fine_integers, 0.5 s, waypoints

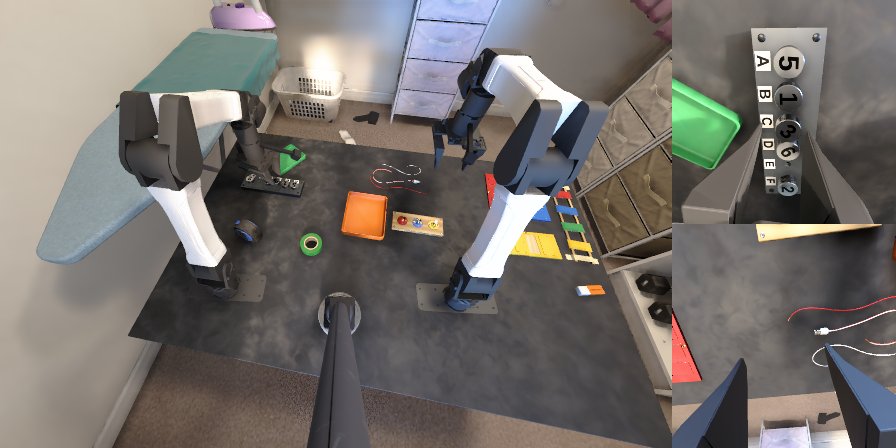R 399 -296 867, 1 1 -100, 3 100 1, 75. L 402 223 786, 2 0 -100, -94 33 -2, 41. Camera -94 3 1368, 50 3 -87, 5 -100 0
39926,-29642,86684,529,31311,113,7500,40165,22294,78613,-18086,25466,-269,4075

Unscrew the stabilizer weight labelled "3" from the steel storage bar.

39936,-29646,86690,527,31307,113,7500,40279,22461,78276,-3855,30866,-167,4075
